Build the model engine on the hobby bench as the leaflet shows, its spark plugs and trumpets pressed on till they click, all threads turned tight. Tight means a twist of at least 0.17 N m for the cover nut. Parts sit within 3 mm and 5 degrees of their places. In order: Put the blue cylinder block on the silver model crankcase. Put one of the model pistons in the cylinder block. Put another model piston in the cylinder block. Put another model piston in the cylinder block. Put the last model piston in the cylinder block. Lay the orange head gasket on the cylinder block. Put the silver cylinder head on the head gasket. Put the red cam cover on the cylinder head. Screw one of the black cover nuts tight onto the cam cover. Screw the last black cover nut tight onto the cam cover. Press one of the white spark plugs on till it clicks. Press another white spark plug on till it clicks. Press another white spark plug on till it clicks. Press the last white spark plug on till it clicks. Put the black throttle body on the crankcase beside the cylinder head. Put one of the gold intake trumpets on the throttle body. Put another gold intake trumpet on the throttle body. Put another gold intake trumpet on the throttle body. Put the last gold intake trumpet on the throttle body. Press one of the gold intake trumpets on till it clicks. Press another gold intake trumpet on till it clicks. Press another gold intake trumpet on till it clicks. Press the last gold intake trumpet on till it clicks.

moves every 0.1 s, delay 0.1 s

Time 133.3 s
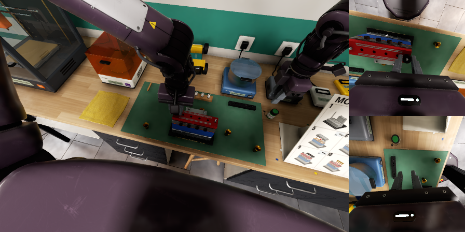C559 R597607332500600500488500401024e616519262 L505614321500600500402500518024e446499305

L500498498500500500510
L500498498500500500507
hold
hold
L499499499
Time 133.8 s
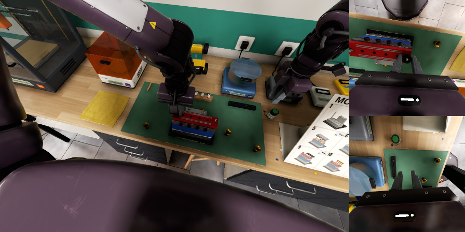C559 R597607332500600500488500401024e616519262 L506614321500600500402500518034e446498305

hold
L498500500500497500500
L499500499500486500500
L499499499500473500500
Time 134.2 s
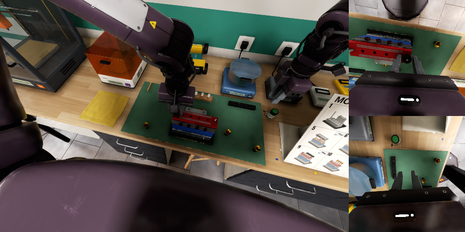C559 R597607332500600500488500401024e616519262 L505614321500600500401500514031e446499306

L499499499500461500500
L499500499500453500500e495509507
L499500500500450500500
L499500499500450500500
